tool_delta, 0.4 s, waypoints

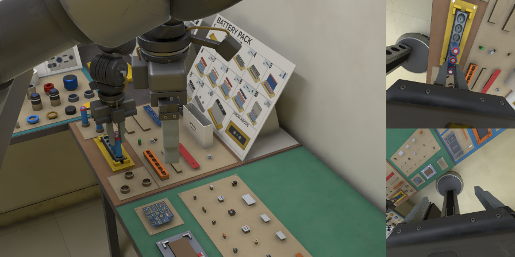R -41 410 616, 0 100 0, 10 0 -99, 110. L -217 789 1144, 0 100 0, 89 0 45, 17. Base. Camera 868, -1 55 83, 100 1 0

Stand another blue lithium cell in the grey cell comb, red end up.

R500500500 L499500512500500500490 B500500500
